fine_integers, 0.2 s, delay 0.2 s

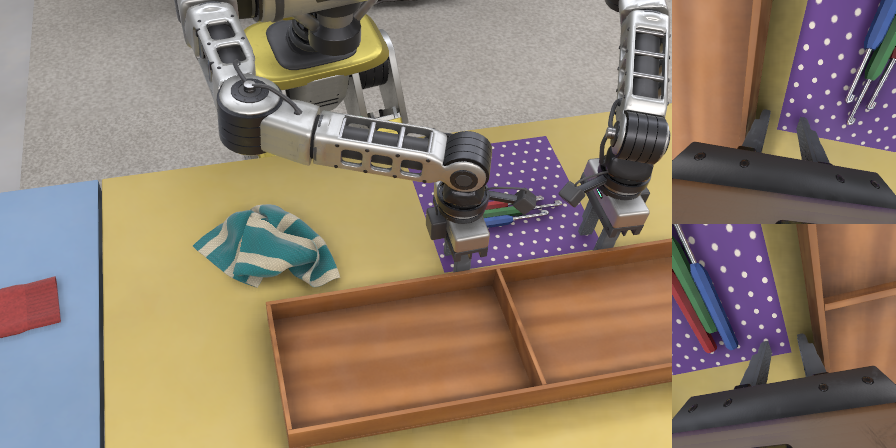R 515 12 17, 0 5 -100, 99 -16 -1, 38. L 551 223 16, -1 -6 -100, -99 16 0, 38. Base. Camera 1155 -414 973, -61 23 -76, 35 94 0
51495,1243,1684,-23681,-20060,-558,3756,55067,22334,1638,20031,-23620,553,3849,0,0,0

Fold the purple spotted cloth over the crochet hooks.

50953,1366,935,-23673,-20061,-583,2848,54487,22399,947,20035,-23632,567,2846,0,2,0
